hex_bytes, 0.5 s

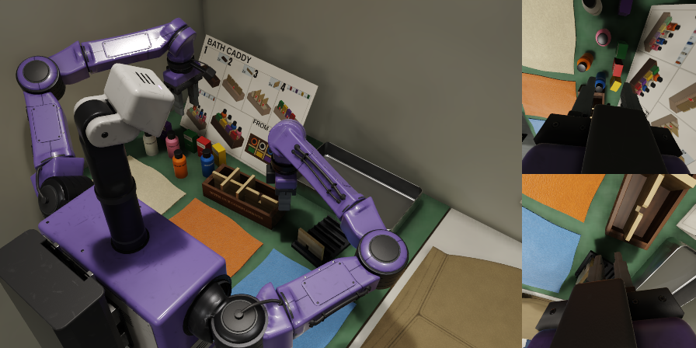R 56 949 862, 0 100 0, 2 0 100, 20. L -207 860 1140, 0 100 0, 64 0 77, 45. Base. Camera 1062, 0 70 71, 100 0 0

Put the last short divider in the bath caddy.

6656448037F8803C28C9C80080080080080080085D800800800
